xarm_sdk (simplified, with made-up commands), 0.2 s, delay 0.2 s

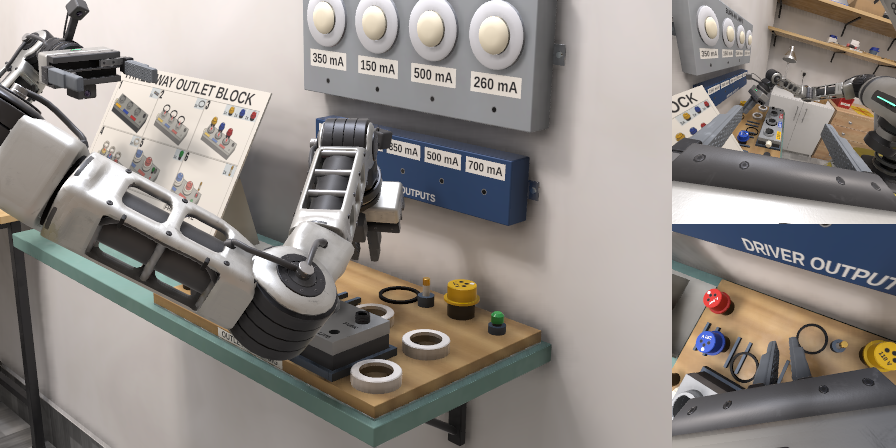R 561 -140 87, 45 37 -82, 62 -78 -1, 16. L 386 207 292, 8 -99 -7, -100 -8 1, 110. Camera -225 -1053 506, 60 74 -30, 78 -63 0
right.set_servo_cartesian([561.3, -140.0, 87.3, -179.3, -35.4, 38.0])
right.set_gripper_position(123)
left.set_servo_cartesian([385.8, 206.6, 292.5, 169.9, -85.9, -75.4])
left.set_gripper_position(850)

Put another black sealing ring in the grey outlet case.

right.set_servo_cartesian([585.9, -144.1, 80.1, -180.1, -34.8, 37.3])
left.set_servo_cartesian([385.5, 206.8, 292.6, 170.0, -85.9, -75.3])
